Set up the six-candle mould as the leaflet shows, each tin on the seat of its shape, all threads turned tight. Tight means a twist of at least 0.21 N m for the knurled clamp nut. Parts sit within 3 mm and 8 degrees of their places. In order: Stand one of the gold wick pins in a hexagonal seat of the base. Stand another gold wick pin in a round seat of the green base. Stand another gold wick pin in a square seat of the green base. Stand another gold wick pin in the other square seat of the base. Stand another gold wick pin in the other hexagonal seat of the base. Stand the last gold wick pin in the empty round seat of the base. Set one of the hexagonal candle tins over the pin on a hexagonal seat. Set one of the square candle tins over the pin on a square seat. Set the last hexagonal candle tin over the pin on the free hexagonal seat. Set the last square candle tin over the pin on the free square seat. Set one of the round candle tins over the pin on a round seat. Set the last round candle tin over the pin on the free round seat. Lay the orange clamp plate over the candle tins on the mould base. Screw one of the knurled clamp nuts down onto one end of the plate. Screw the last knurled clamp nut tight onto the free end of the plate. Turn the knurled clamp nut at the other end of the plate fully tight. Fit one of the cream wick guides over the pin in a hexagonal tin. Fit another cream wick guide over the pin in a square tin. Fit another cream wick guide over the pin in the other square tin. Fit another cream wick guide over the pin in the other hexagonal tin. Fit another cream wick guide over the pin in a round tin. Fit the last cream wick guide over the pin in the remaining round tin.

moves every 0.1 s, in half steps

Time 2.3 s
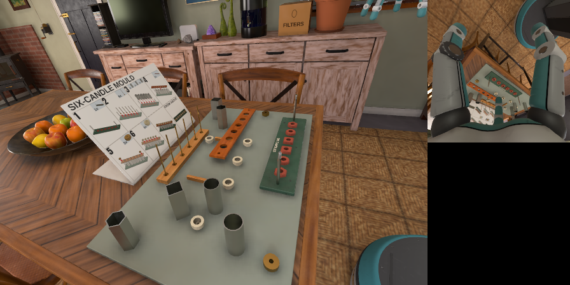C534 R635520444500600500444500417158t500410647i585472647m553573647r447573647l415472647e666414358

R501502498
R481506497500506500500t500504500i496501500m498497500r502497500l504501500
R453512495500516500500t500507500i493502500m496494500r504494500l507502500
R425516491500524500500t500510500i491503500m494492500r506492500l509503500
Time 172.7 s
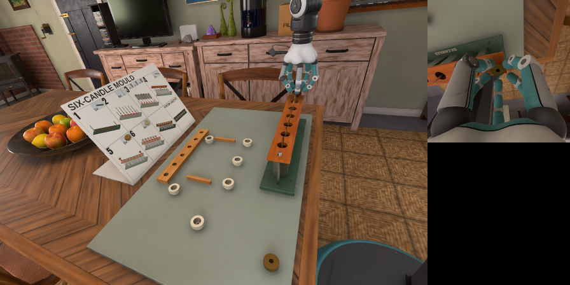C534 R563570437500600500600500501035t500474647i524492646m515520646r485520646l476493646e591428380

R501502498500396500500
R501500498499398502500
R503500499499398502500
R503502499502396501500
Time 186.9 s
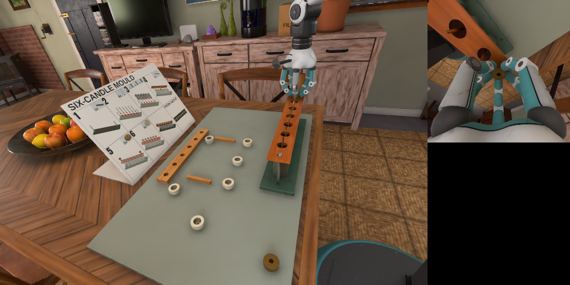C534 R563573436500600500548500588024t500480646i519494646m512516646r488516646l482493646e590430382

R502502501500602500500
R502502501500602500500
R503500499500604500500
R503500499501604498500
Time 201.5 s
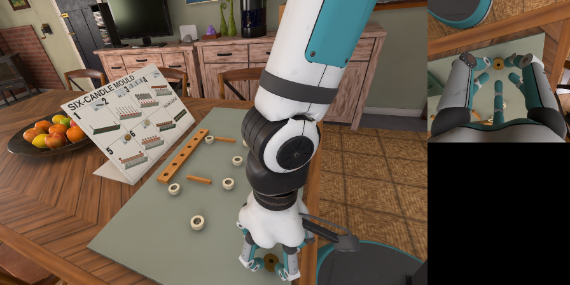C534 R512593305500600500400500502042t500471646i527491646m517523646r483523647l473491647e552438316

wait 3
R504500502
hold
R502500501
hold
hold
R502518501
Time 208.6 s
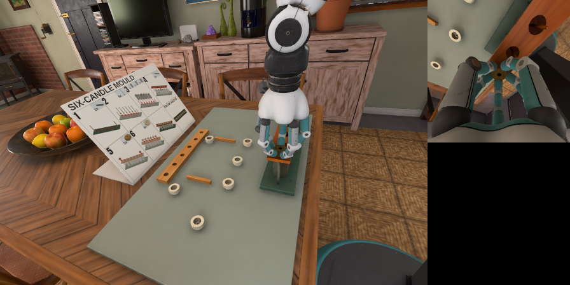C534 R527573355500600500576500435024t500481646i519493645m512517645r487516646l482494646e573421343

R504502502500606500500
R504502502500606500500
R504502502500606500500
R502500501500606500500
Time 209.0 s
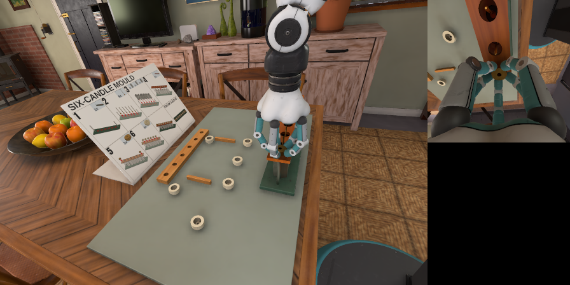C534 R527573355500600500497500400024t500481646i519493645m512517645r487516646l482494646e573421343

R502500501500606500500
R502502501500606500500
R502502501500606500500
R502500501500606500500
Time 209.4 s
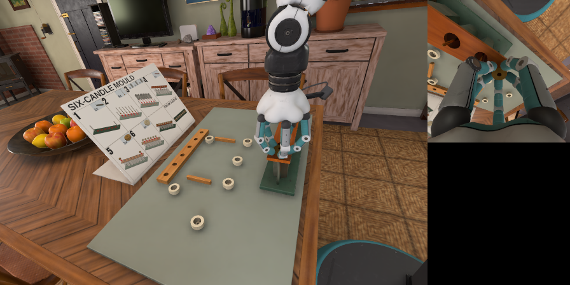C534 R527573355500600500427500432024t500480646i519492645m513517645r488516646l482494645e573421343

R502500501500606500500
R502502501500606500500
R502502501500604500500
R502500501500604500500
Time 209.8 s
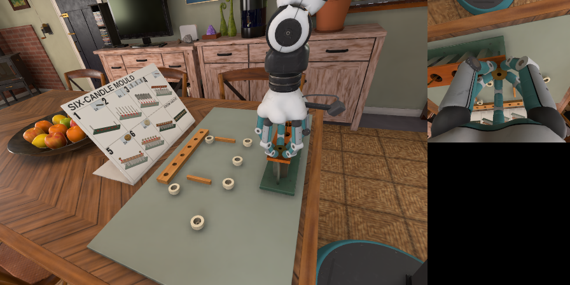C534 R527573355500600500400500495024t500480646i519492645m513516645r488516646l482494645e573421343

R502500501500606500500
R502502501500606500500
R502502501500606500500i486508492r510486491l516506491
R499500502500606500500
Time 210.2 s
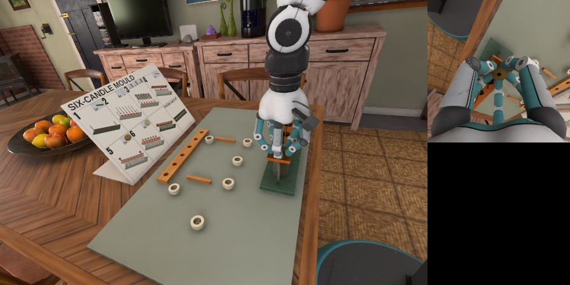C534 R528573355500600500433500574024t500480646i519492645m512516645r488516646l482494646e573421343

R499502502500606500500
R501502503502606501500
R501500503501606503500
R499502502499606502500
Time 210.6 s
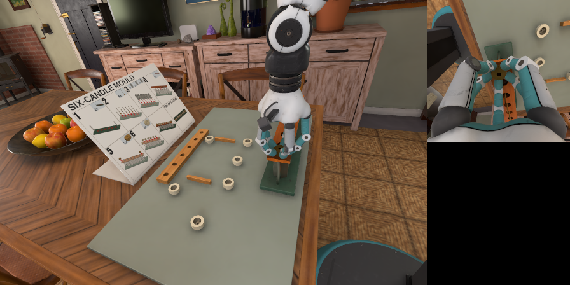C534 R528573355500600500507500600024t500480646i519492645m512516645r488516646l482493646e573421343

R499502502500606500500
R501502503500606500500
R501502503500606500500
R501502503500606500500
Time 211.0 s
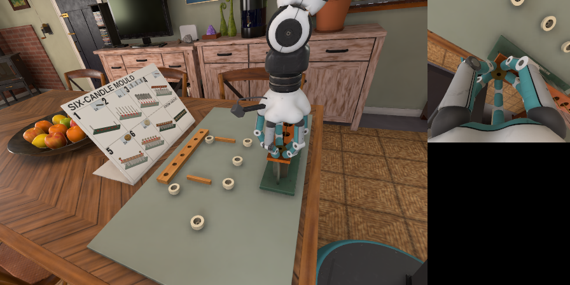C534 R527573355500600499576500565024t500480646i519492645m512516645r488516646l482493646e573421343

R501502503502606501500
R501502503502604501500i486507492m492488492r508487491
R501500503500578500500t500504498i493503497m496494497r504493496l508503496
R501500503500536500500t500499500i500499500m500499500r501500500l501500500
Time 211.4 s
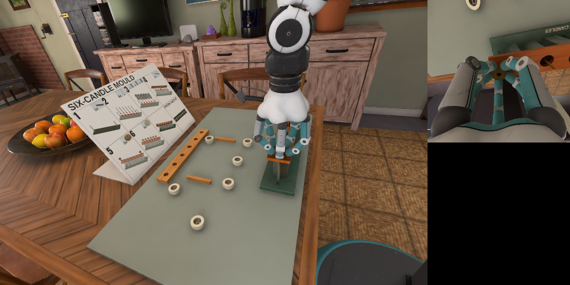C534 R527573355500600500600500504024t500480646i519493645m512516645r488516646l482493646e573421343

R501498503i501500500m501500500r500501500l499500500
R501494503t500499500i501500500m501500500
R503490504t500499500i501500500m501500499r500500499l500500499
R504486502t500498500i502500500m501501499r500500499l500499499
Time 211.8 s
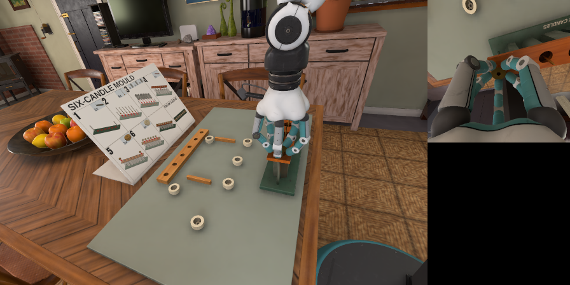C534 R527572355500600500600500496029t500478646i521492645m513518646r486519647l479492647e575421343

R504488500t500498500r500500499l499499499
Rt500498500i501500500r499502500l497499500
Rt500498500i502500500m501502501r498502500
R502502501i502500501l497500501
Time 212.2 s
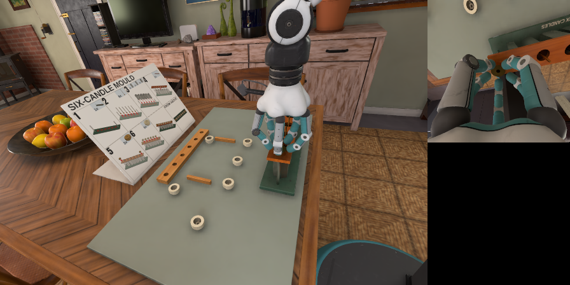C534 R527570355500600500600500496032t500476646i522492646m514519645r486519646l477492646e576420342

Rm501502501r499501500
R502502501500474500500t500499501r500501501
R503502499500432500500i501500500
R503502499500406500500
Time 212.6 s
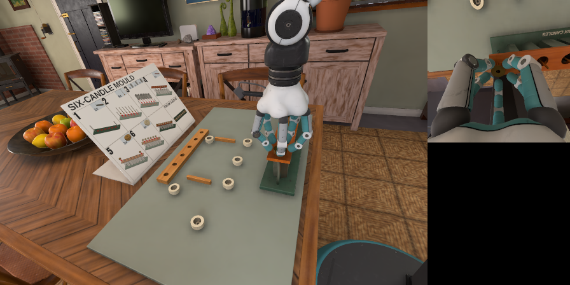C534 R527570355500600500598500519035t500474647i524492646m515520646r485521647l476492647e576420342

R502500501499398502500
R502500501499398502500
R504502502500398500500
R504502500500398500500
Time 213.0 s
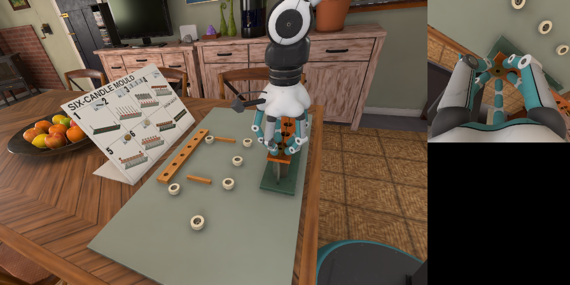C534 R527570355500600500557500582035t500474647i525492646m515520646r485521647l476492647e576420342

R503502499500398500500
R502500501500398500500
R502500501500398500500
R502500501500398500500
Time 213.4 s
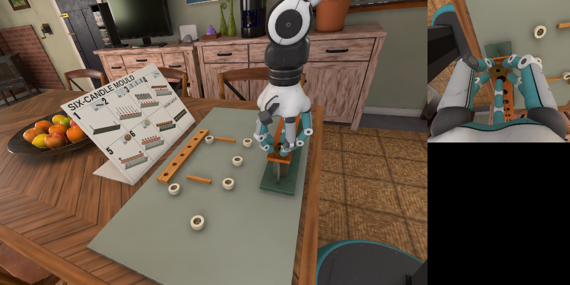C534 R527570355500600500484500599035t500474647i525492646m515520646r485521647l476492647e576420342

R502502501500396500500
R502502501500396500500
R504502500500398500500
R504502500500398500500
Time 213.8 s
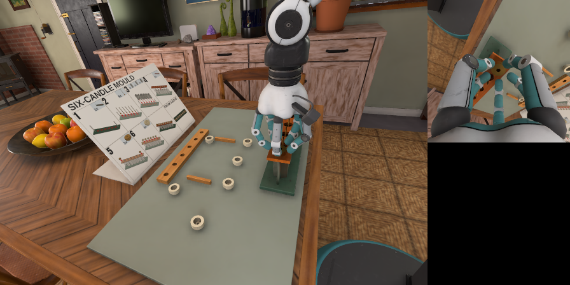C534 R527570355500600500425500567035t500474647i525492646m515520646r485521647l476492647e576420342

R502500501500398500500
R502500501500398500500
R502502501500398500500
R503502499500398500500
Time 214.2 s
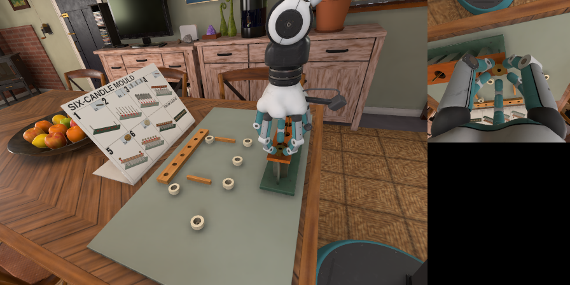C534 R527570355500600500401500486035t500474647i525492646m515520646r485521647l476492647e576420342

R503502499500398500500
R502500501500398500500
R504500502500398500500
R502500501500398500500
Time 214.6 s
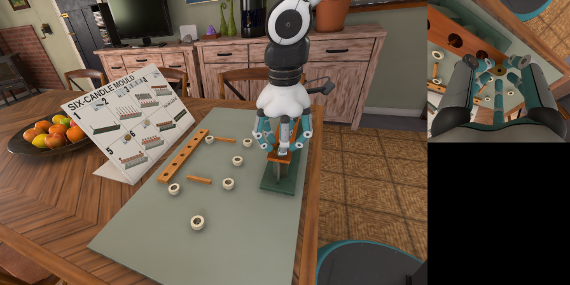C534 R527570355500600500438500421035t500474647i525492646m515520646r485521647l476492647e576420342

R503502499500396500500
R503502499500396500500
R504502502500398500500
R502502501499398502500
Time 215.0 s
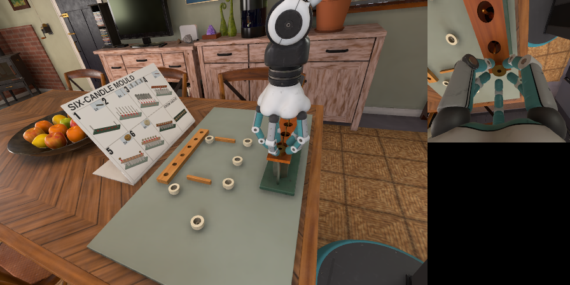C534 R527570355500600500511500401035t500474647i525492646m515520646r485521647l476492647e576420342

R502506501499404502500
R504514500500440500500
R504520500t500503500i499500501m500500501r501498500l502501500
R502516501t500506500i496501501m498497501r503495500l505502500
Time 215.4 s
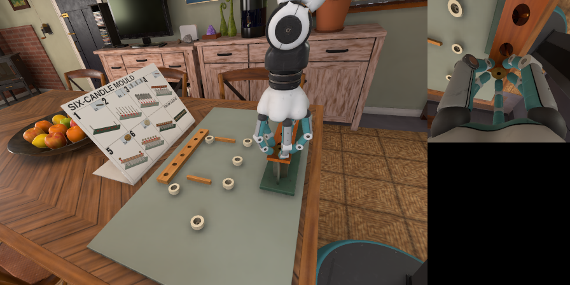C534 R527572355500600500554500416035t500475647i525492646m515521646r485521647l476492647e574421343

R502506501i496502500
Rt500506500i494502500m497495500r504495500l505502500
Ri494502499m496495499r501499499l505502499
Rt500505497i493502496m495494496r505493495l507502496
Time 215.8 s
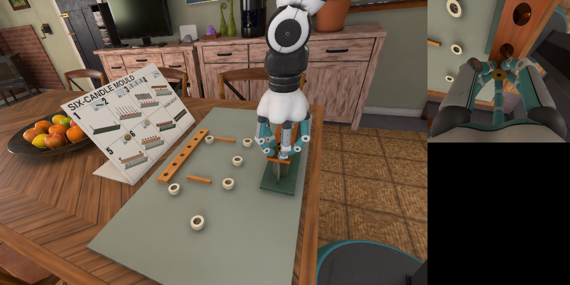C534 R527573355500600500554500416027t500480648i520494647m513518648r487518648l480493647e573421343

Rt500509495i489504493m492489493r509488492l512504493
Rt500509494m492489492l513504492
Rl512505493
Rr508488493
Rt500508496
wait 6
